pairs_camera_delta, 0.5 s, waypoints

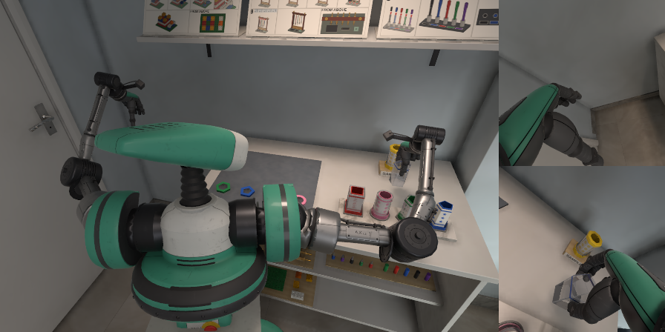R 548 5 1003, 5 81 59, 31 -57 76, 42, tips 15 16 125, 24 73 126, 6 75 125, -10 43 56, -22 42 51. L -463 -198 1153, 5 81 59, 1 59 -81, 96, tips 15 12 123, 21 -106 124, 4 -106 125, -13 -107 122, -28 -104 102. Base. Camera 784, -5 -81 -59

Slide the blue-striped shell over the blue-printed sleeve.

R: position x=+39 y=-10 z=-54 rotation rx=-0.1 ry=+0.1 rz=-0.1 grip=-15 thumb thumb_x=+0 thumb_y=+13 thumb_z=-2 index index_x=-1 index_y=-7 index_z=-1 middle middle_x=+0 middle_y=-7 middle_z=-2 ring ring_x=+0 ring_y=+0 ring_z=+0 little little_x=+0 little_y=+0 little_z=+0 | L: position x=+0 y=+0 z=+0 | base forward=+0 left=+0 turn_left=+0.0
